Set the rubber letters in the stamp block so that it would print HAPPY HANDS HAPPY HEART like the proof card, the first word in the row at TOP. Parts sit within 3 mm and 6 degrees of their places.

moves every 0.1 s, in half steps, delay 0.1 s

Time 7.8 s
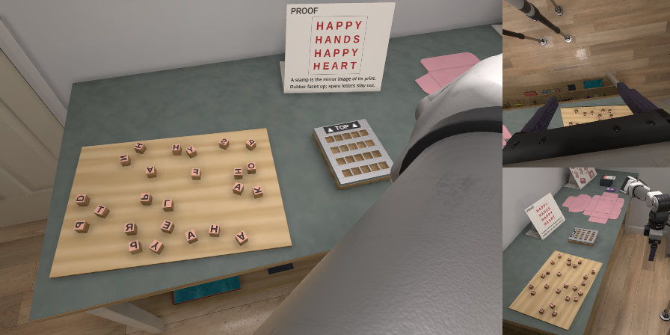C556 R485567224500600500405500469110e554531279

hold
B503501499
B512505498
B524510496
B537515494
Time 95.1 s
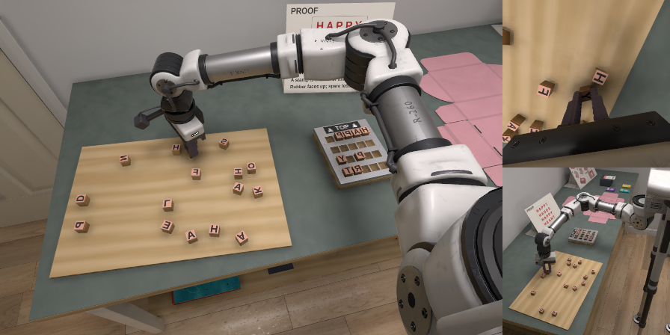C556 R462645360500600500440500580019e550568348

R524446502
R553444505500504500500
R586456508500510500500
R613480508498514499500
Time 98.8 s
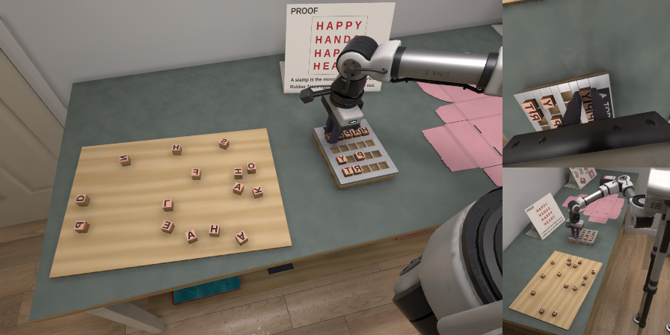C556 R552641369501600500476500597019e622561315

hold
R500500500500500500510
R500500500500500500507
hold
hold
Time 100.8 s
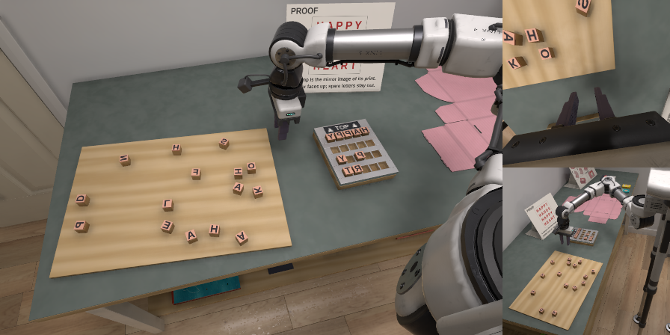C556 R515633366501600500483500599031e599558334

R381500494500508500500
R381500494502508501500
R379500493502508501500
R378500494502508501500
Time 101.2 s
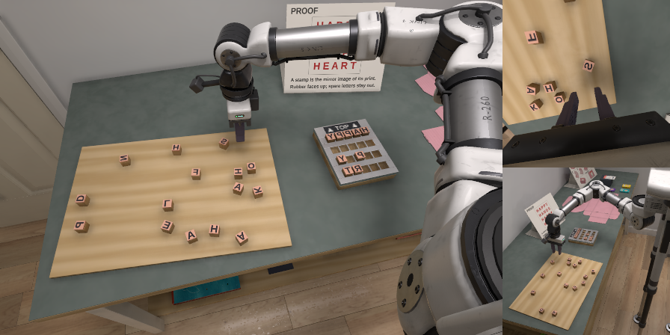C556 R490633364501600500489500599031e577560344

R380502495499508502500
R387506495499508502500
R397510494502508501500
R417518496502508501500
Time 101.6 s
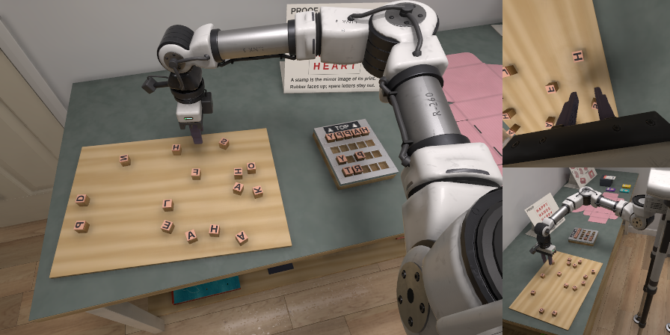C556 R465634363500600499495501600031e554562348

R441524498
R470524499
R490516501
R499508502
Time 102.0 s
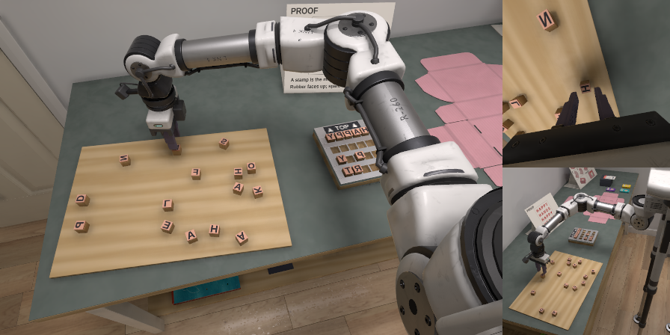C556 R452638361500600500498500600031e541565347

R500502500
hold
hold
hold
R501508498
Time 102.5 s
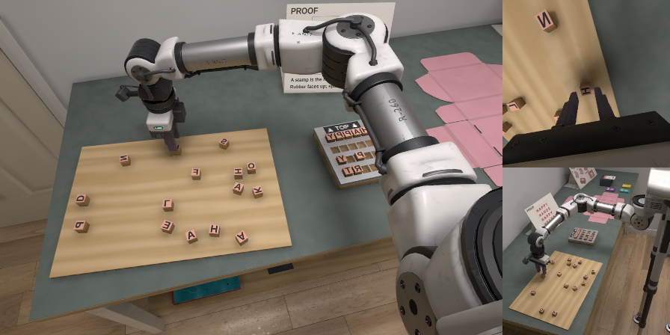C556 R451639362500600500498500600031e541566347

R501516498
R501520498
R501520498
R500518500
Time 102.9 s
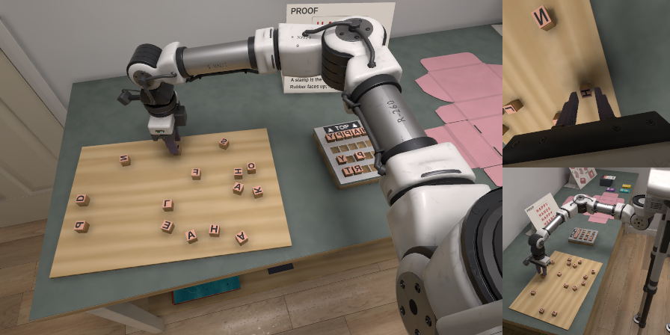C556 R452642361500600500498500600031e541567347

R500514500
R500508500
R500504500
hold
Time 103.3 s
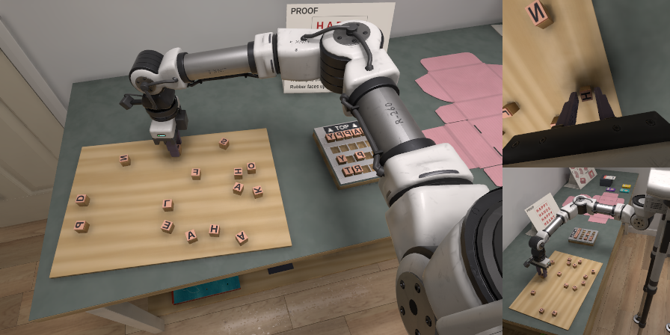C556 R452645361500600500498500600031e540568347

R500500500500500500469
hold
hold
hold
hold
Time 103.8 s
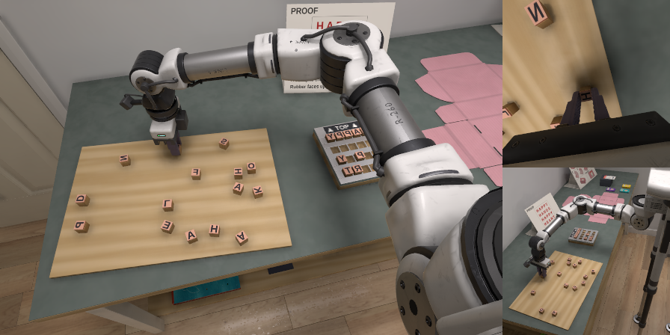C556 R452645361500600500498500600019e540568347

hold
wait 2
R500480500
R504460500500502500500
R530444501500510500500
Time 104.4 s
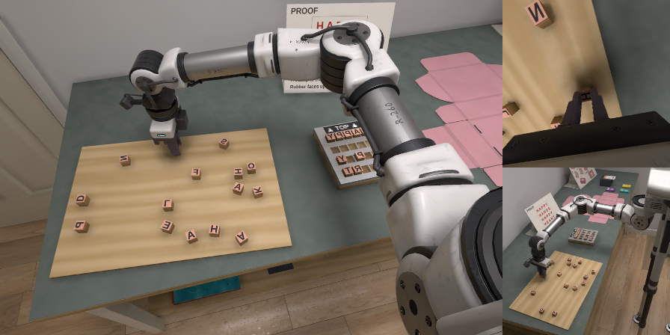C556 R452643361500600500498500600019e540568347

R562444501500524500500
R596460502500548500500
R621480503498570499500
R632496503498586499500
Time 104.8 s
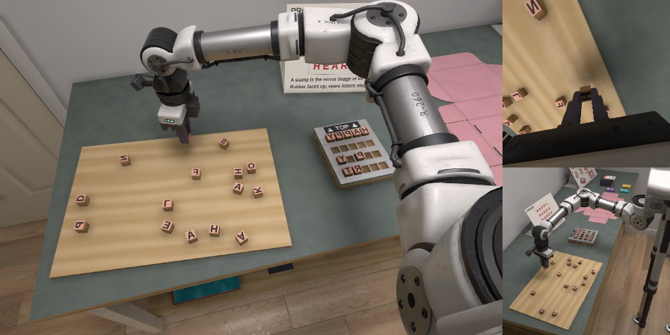C556 R463633362499600501516499599019e553560348

R633500501498592499500e622484476
R633502501498596499500
R632500503498596499500
R632500503498596499500
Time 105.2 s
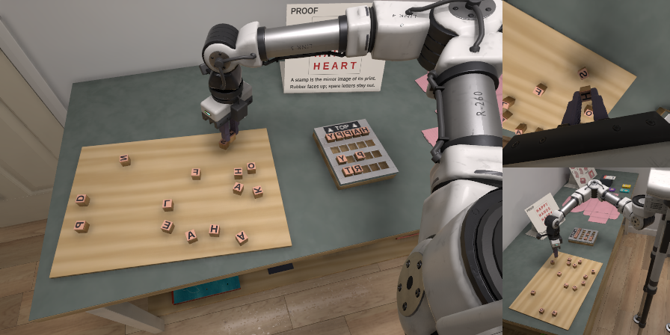C556 R491632363499600501572500569019e579556343

R631502502498594499500
R631500502498594499500
R631500502498594499500
R632500503498596499500
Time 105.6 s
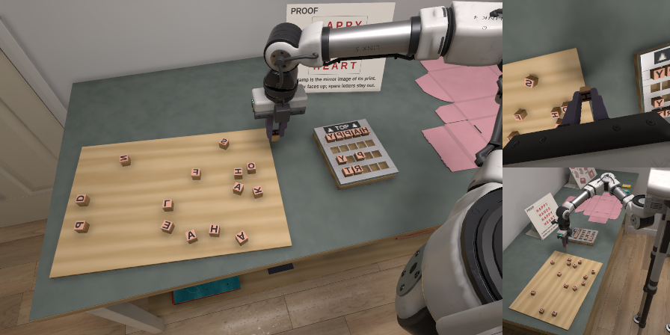C556 R518632364500600500600500507019e601552331

R632500503498596499500
R630500503498594499500e571486421
R630500503498594499500e565490420
R628502502498592499500
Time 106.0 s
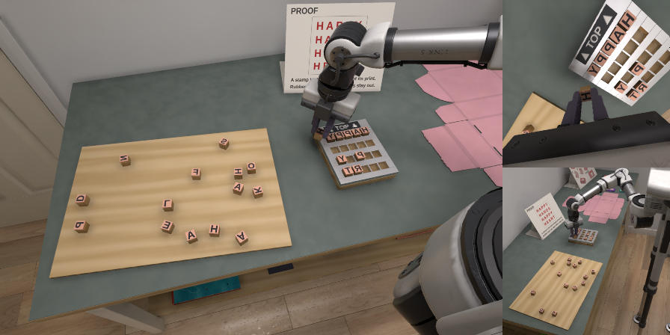C556 R546632365499600500582500442019e618548315

R621504503501586498500
R602508504501568498500
R580510502500546500500
R547512502498524499500
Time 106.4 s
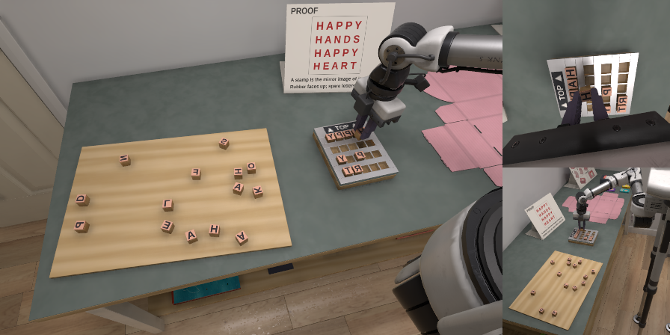C556 R571633365500600500534500406019e628546300

R521512500
R504508500
hold
R500500500
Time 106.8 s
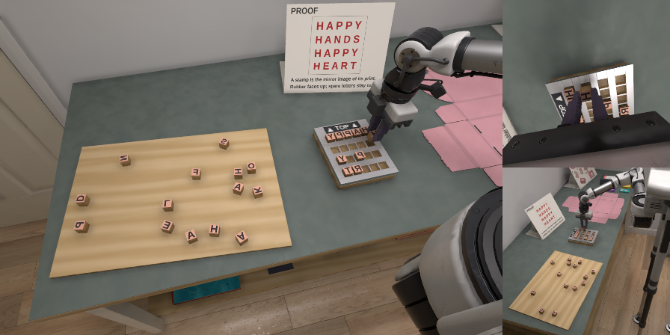C556 R577635366500600500524500403019e630546298

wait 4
R500506500
R501512498
R501514498
R500512500
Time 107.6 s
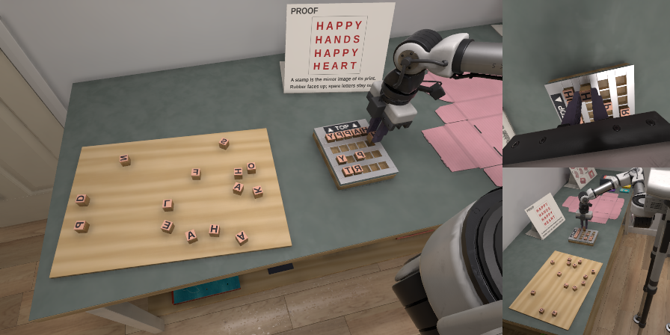C556 R577636365500600500524500403019e630547298

R500512500
R500512500
R500514500
R500514500
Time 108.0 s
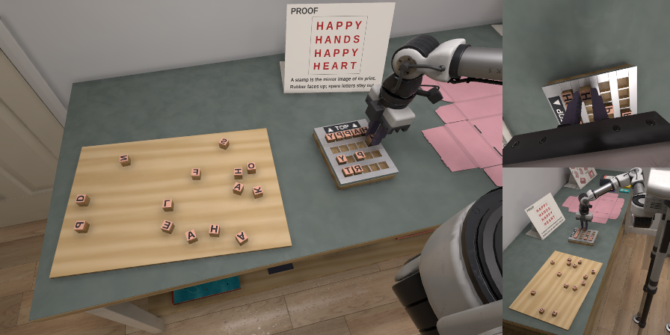C556 R577639365500600500524500403019e630548298

R500512500
R500508500
hold
R500502500
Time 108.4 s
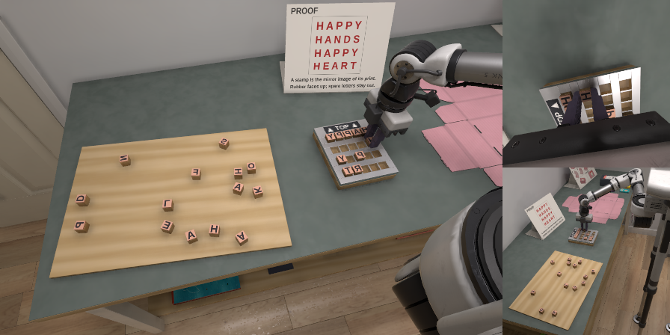C556 R577641365500600500524500403019e630550299

hold
hold
R500502500500500500510
R500502500500500500507
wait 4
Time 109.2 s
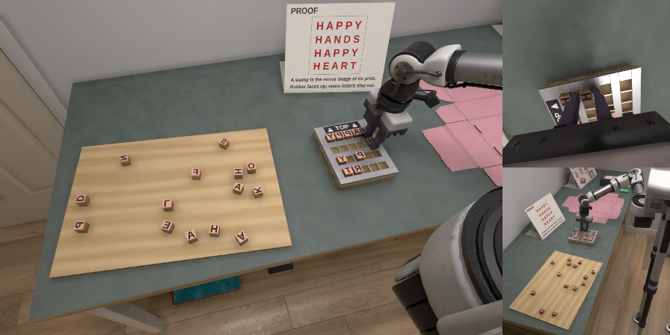C556 R577642365500600500524500403026e630550299

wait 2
R500482500
R495466497500498500505
R468460488500486500500
R435466476500466500500
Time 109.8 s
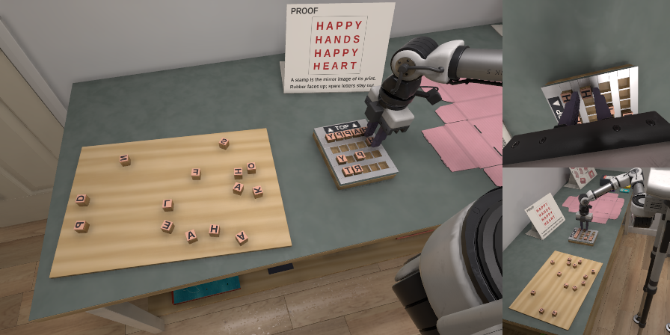C556 R577638365500600500525500403026e630548298

R407478465500438500500
R392490458500416500500
R384498456502404501500
R384500456502402501500e463516560
